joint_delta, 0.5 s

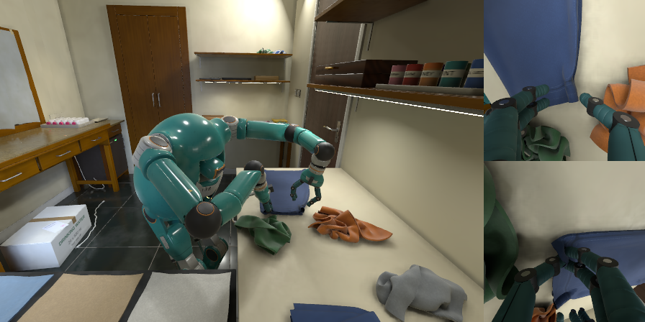R joints 88 40 -66 121 -116 74 153, 393 62 821, 12 42 -90, -59 76 27, 0, tips 0 -4 145, 12 9 145, -12 5 147. L joints 101 51 -68 84 99 -99 -122, 511 141 864, -25 0 -97, 97 4 -25, 45, tips 0 32 145, 12 -31 146, -12 -30 146. Torso joints 403. Base. Camera 691 -694 1347, -46 81 -36, 86 50 1

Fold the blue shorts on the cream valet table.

R501501500500500502499500t500528481i500482490m500476486 L500502481502500518494501t500500500i500499500m500500500 T499 B500500500
